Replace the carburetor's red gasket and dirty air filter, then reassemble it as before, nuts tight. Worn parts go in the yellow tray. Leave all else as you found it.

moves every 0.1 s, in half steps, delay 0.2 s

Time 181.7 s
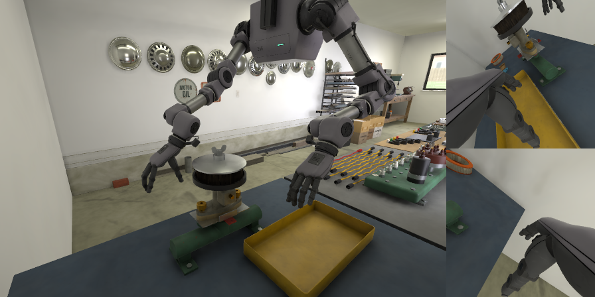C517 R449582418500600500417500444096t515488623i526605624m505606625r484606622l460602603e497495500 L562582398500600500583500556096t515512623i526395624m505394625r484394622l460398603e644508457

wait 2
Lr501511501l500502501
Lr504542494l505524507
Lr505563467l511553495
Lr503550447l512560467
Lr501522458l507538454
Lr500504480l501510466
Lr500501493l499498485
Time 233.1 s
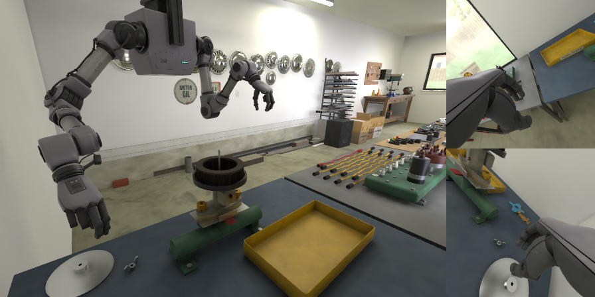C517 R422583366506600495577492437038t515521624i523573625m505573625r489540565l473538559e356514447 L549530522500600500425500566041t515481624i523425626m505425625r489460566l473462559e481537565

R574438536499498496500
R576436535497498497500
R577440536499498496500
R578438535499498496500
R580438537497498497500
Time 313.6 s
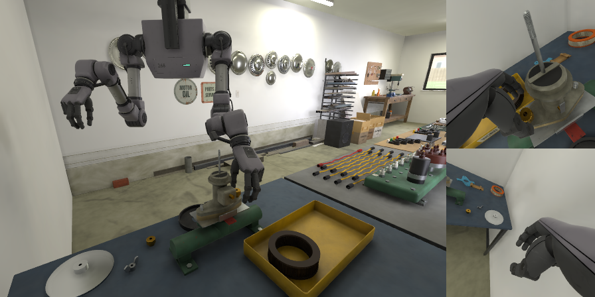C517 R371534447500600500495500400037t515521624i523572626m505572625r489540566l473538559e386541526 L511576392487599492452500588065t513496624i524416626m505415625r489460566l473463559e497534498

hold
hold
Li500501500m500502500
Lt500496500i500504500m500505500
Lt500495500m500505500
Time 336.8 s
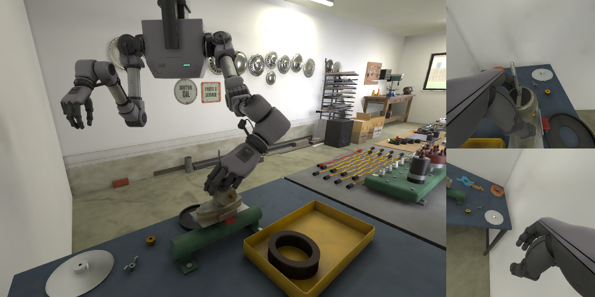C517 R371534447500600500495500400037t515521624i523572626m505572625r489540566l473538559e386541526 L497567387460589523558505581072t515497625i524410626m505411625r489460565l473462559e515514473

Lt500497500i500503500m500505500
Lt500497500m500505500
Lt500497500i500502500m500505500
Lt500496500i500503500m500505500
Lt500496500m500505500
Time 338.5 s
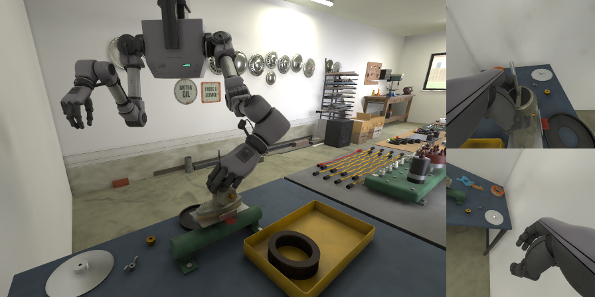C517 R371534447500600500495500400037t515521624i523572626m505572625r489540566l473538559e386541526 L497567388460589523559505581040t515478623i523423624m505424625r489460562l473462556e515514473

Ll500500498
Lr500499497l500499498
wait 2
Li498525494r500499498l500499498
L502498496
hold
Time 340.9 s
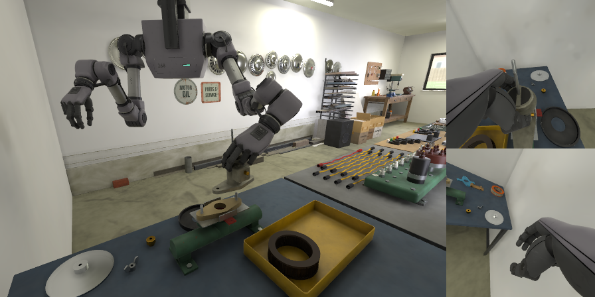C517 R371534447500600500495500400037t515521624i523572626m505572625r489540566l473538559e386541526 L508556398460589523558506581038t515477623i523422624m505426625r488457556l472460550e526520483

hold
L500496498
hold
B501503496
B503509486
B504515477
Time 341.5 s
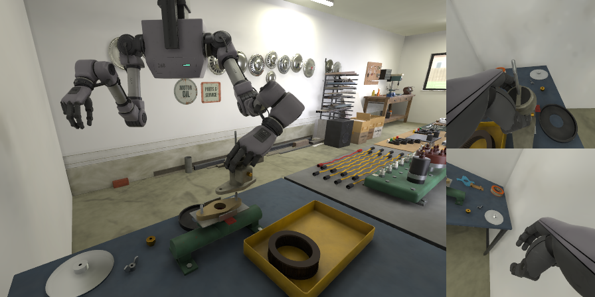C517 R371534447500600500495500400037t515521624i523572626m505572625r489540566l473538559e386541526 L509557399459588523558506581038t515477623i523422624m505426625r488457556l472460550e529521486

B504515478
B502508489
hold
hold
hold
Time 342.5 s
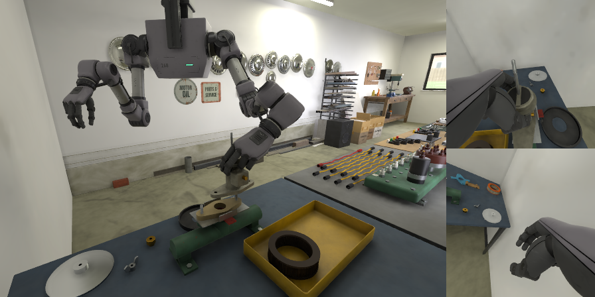C517 R371534449500600500490500401037t515521624i523572626m505572625r489540566l473538559e390541528 L506557394460588525563506578038t515477623i523422624m505426625r488457556l472460550e530521479

L558490558500500502500
L569494565
L576500571500500502500
L578512570
L577524566500500502500
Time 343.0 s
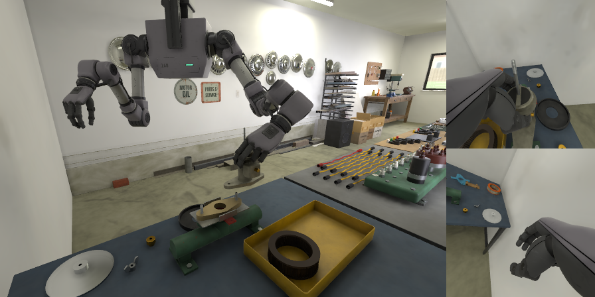C517 R371534449500600500490500401037t515521624i523572626m505572625r489540566l473538559e390541528 L518556406460588525563507578038t515477623i523422624m505426625r488457556l472460550e545521492

L572540557
L567556549502500502500
L556572538502500504500
L547580525
L536580514
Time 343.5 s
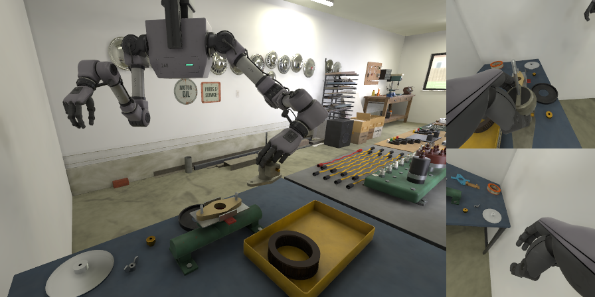C517 R371534450500600500490500401037t515521624i523572626m505572625r489540566l473538559e390541528 L537565423458587526563507578038t515477623i523422624m505426625r488457556l472460550e562514507

L525576505500500500500
L512564501
L506552497
L504534498
L502518498
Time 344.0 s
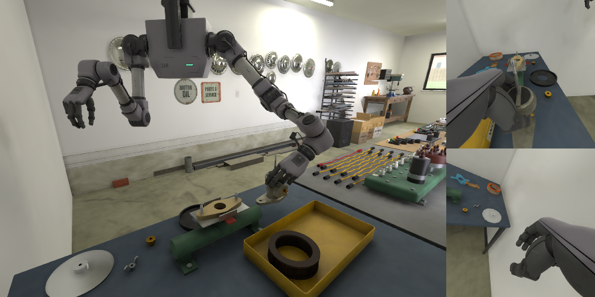C517 R371534449500600500490500401037t515521624i523572626m505572625r489540566l473538559e391541528 L545587428456586526562508578038t515477623i523422624m505426625r488457556l472460550e556518502

L502508500
L502500498
hold
hold
hold
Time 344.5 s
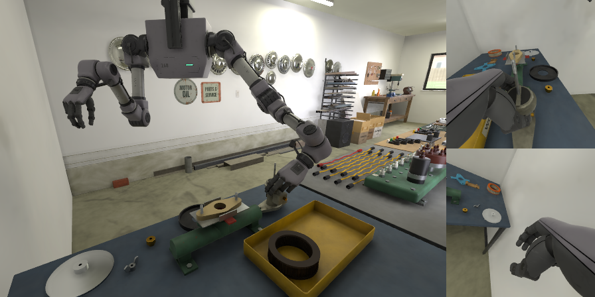C517 R371534450500600500490500401037t515521624i523572626m505572625r489540566l473538559e391541528 L545593428457586526562508578038t515477623i523422624m505426625r488457556l472460550e552519498

hold
L502506500498498500500
L502516502498494498500
L500520502
L502518498
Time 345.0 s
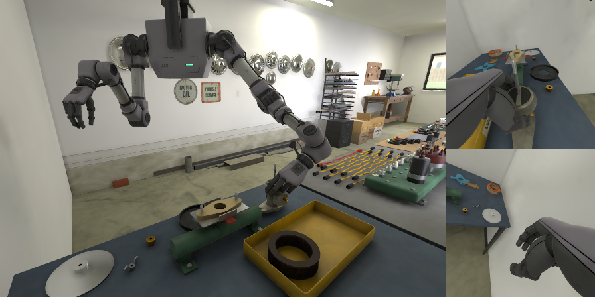C517 R371534449500600500490500401037t515521624i523572626m505572625r489540566l473538559e390541528 L546594428457586525561508579038t515477623i523422624m505426625r488457556l472460550e552519498

L502510496
hold
hold
hold
hold
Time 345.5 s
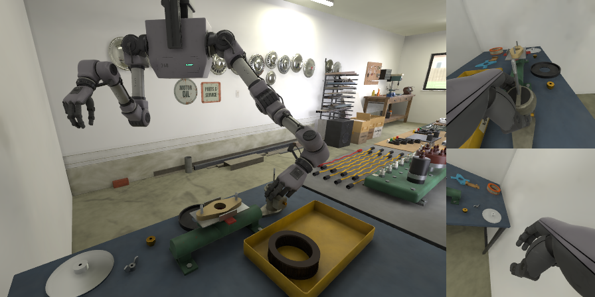C517 R371534449500600500490500401037t515521624i523572626m505572625r489540566l473538559e391541528 L545598428457587524560508579038t515477623i523422624m505426625r488457556l472460550e550520496

L502500498t503478495i499513499m500512496
Lt500499500i500501500m500501500
Lt500501500i500501500m500499500
Li500501500
Lt500499500i500501500m500499500
Lt500499500i500501500
Lt500504500i500497500m500495500
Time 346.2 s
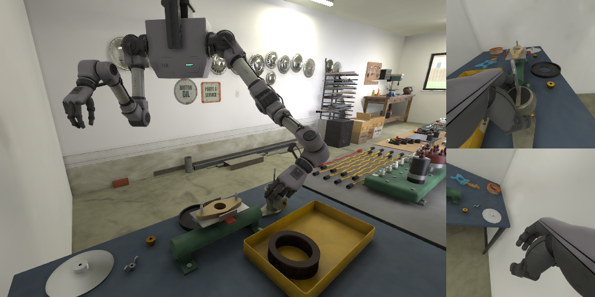C517 R371534449500600500490500401037t515521624i523572626m505572625r489540566l473538559e391541528 L545598428457587524560508579044t515481623i524419625m505425625r488457556l472460550e550520495

Lt500511501i501492500m500490500r500502505l500501504
Lt500517501i501487501m500485500r500501505l500501505
Li501489500r500501505l500501505
Lt500507500i500496500m500494500r500501505l500501504
Li500501500m500499500r500501505l500501504
L500494500i500503500r500502504l500501503
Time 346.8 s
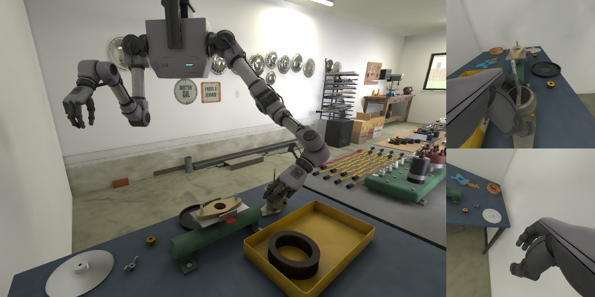C517 R371534449500600500490500401037t515521624i523572626m505572625r489540566l473538559e391541528 L546598428457587524560508579072t515496624i525407625m505410625r488458561l473461555e550520496

L498486500r500500503
L500474502r500500502
L500462502r500500501
L502460500
L500468500r500500499
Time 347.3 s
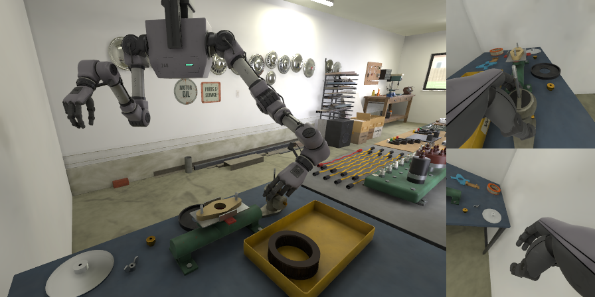C517 R371534449500600500490500401037t515521624i523572626m505572625r489540566l473538559e390541528 L546595428457587524560508579074t515498624i525409625m505409625r489460566l473462559e552520499

L500480500
L500490500
hold
hold
hold
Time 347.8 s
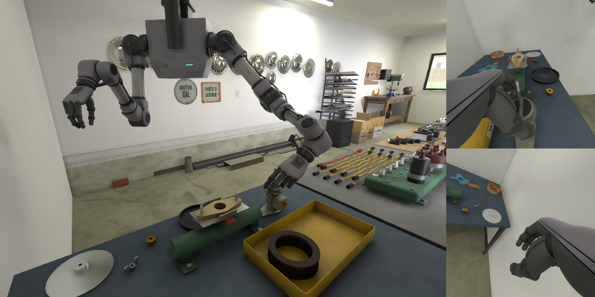C517 R371534449500600500490500401037t515521624i523572626m505572625r489540566l473538559e390541528 L546588428457587524560508579074t515498624i525409625m505409625r489460566l473462559e556519504

hold
hold
L498500502
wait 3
L494486497502496498500
L487472495502494498500t500504500i500496500m500496500
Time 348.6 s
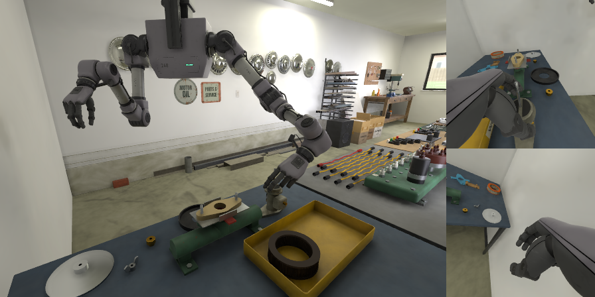C517 R371534449500600500490500401037t515521624i523572626m505572625r489540566l473538559e390541528 L546588428457587524560508579074t515498624i525409625m505409625r489460566l473462559e556519504

L481466496501486494500t500507500i501493500m500492500
L475466493501478490500t500510500i501491500m500490500
L469470491501474488500t501510499i501493500m500489500
L469472487501472488500t501507499i501495500m500492500
L466476483501472490500i500495499
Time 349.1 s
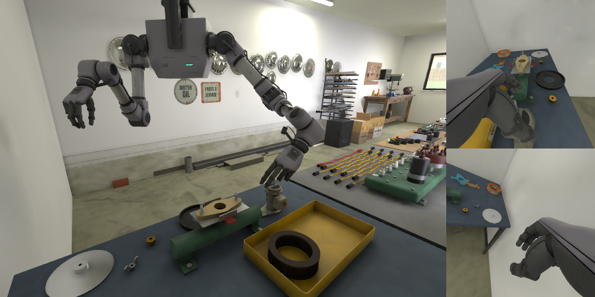C517 R371534449500600500490500401037t515521624i523572626m505572625r489540566l473538559e390541528 L541580426460589520550503586092t514507624i525400625m505400625r489460566l473462559e560518512

L464478482501472490500
L460480478501472488500
L459482476501472488500
L459486472501472488500
L459486468501472488500
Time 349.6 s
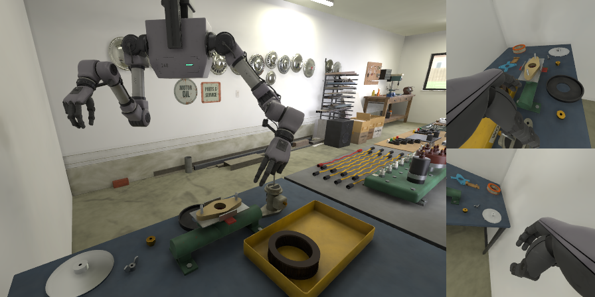C517 R371534449500600500490500401037t515521624i523572626m505572625r489540566l473538559e391541528 L532574421466593511527498596096t515512623i526394624m505394625r489460566l473462559e557522520

L456486466501474488500
L456488462501474488500
L454490461503472486500
L454492459503472486500
L451492455501472486500
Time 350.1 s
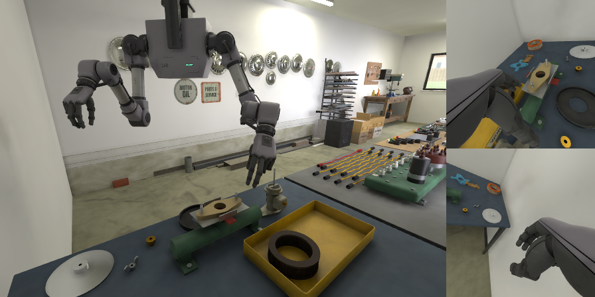C517 R371534449500600500490500401037t515521624i523572626m505572625r489540566l473538559e391541528 L521571412474596504501496600096t515512623i526394624m505394625r489460566l473462559e537534516

L453494453503472486500
L451496451503470486500
L451496451503470486500
L453498455502470484500
L455500454502468484500
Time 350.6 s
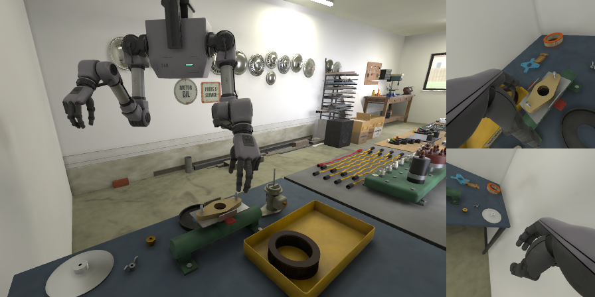C517 R371534449500600500489500401037t515521624i523572626m505572625r489540566l473538559e391541528 L508569399485599501473495596096t515512623i526394624m505394625r489460566l473462559e507538503

L461502458500466484500
L466506463500468484500
L477516476501478488500
L486526485501490494500
L495530494500496498500
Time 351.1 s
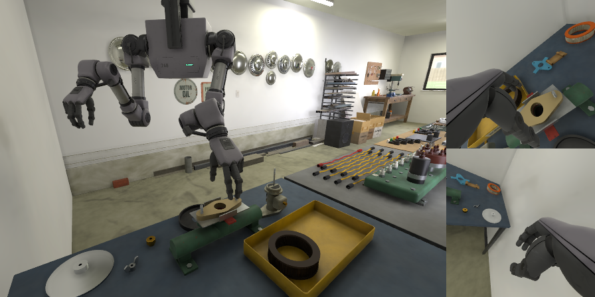C517 R371534449500600500489500401037t515521624i523572626m505572625r489540566l473538559e391541528 L498570389498600500446499584096t515512623i526394624m505394625r489460566l473462559e487532491

L498524498
L500514502
hold
L502500500
hold
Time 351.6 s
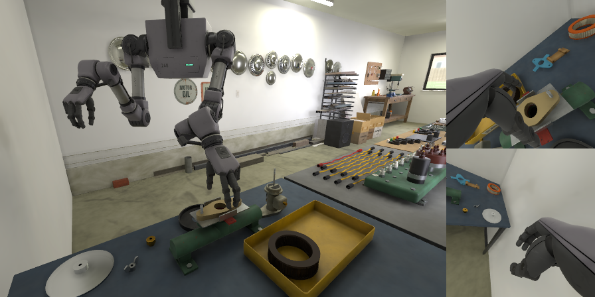C517 R371534449500600500490500401037t515521624i523572626m505572625r489540566l473538559e391541528 L497575388500600500444500583096t515512623i526394624m505394625r489460566l473462559e485530489

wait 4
L498512500
L498524500
L498534500
L500538500
L500534498
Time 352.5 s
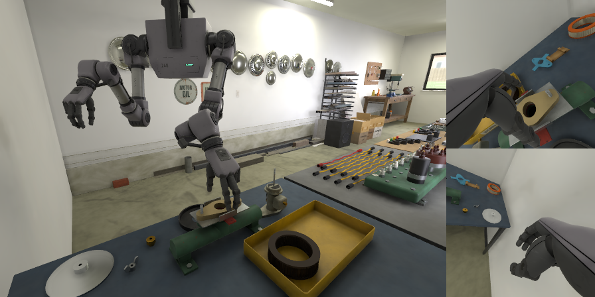C517 R371534449500600500490500401037t515521624i523572626m505572625r489540566l473538559e390541528 L497578387500600500444500583096t515512623i526394624m505394625r489460566l473462559e485530489

L500526500
L500514500
hold
L500500500
hold
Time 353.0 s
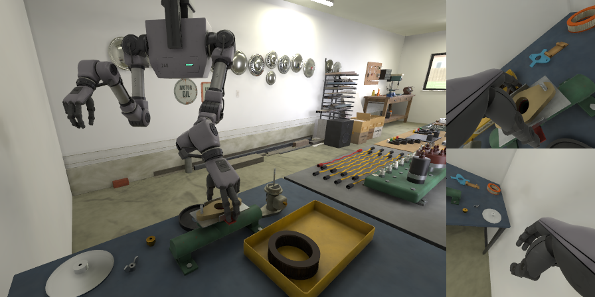C517 R371534449500600500490500401037t515521624i523572626m505572625r489540566l473538559e391541528 L497585387500600500444500583096t515512623i526394624m505394625r489460566l473462559e486530489

hold
Lt500492501i499507501m500503500
Lt500490501i499509501m500505500
Li499508501m500505500
Lt500493500i499506500m500505500
Lt500498500i499505500m500505500
Li500501500m500505500
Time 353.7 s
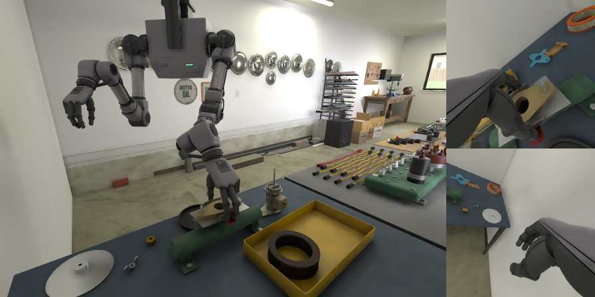C517 R371534449500600500490500401037t515521624i523572626m505572625r489540566l473538559e390541528 L497585387500600500444500583087t515503624i525403625m505398625r489460566l473462559e486530489

Lm500505500
Lm500505500
Lt500491501i500505501m500502500
Lt500478501i499511501m500508500r500500498l500500498
Lt501466499i499516501m500514500r500500497
Lt502463497i499518501m500516499r500500497l500500497
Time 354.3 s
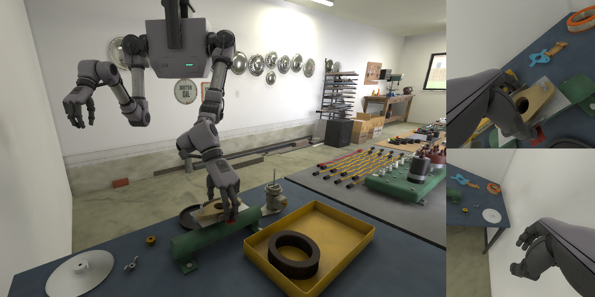C517 R371534449500600500490500401037t515521624i523572626m505572625r489540566l473538559e391541528 L497585387500600500444500583082t515502624i525405625m505404625r489460566l473462559e486530489

Li499519501r500500497
Lm500517499r500500497l500500498
Lt503465497r500500497l500500498
Lr500500497l500500498
hold
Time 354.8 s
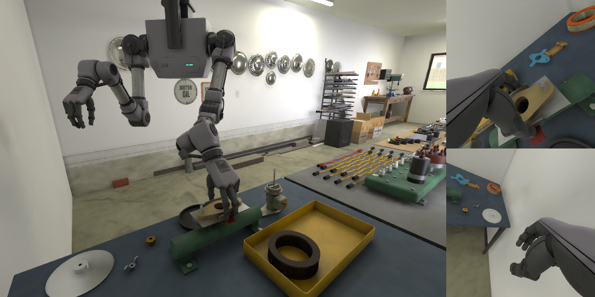C517 R371534449500600500490500401037t515521624i523572626m505572625r489540566l473538559e390541528 L497585387500600500444500583080t514499624i525405625m505404625r489460561l473462555e486530489

L500492500r500499497l500499498
L500480498
L500468498
L500460498r500499499l500499498
L500458500
